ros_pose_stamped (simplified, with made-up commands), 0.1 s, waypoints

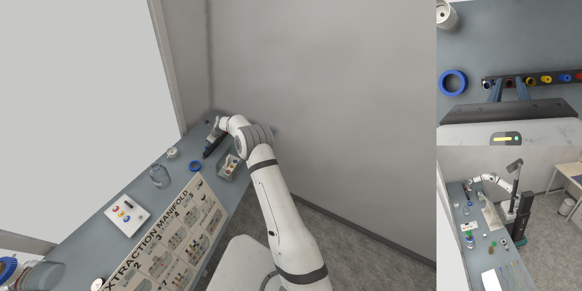R 533 601 70, 1 38 -93, 100 2 1, 28. Base. Head 33 46. Camera -8 194 755, 59 37 -72, 54 -84 0
pose: {position: {x: 0.5333, y: 0.6009, z: 0.0700}, orientation: {x: -0.686, y: -0.701, z: -0.140, w: 0.133}}
gripper: {position: 0.0285}
base: {forward: 0.0000, left: 0.0000, turn_left: 0.000}
head: {pan: 0.567, tilt: 0.804}

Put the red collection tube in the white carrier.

pose: {position: {x: 0.5336, y: 0.6010, z: 0.0698}, orientation: {x: -0.687, y: -0.701, z: -0.136, w: 0.133}}
gripper: {position: 0.0135}
base: {forward: 0.0001, left: 0.0001, turn_left: -0.001}
head: {pan: 0.559, tilt: 0.803}
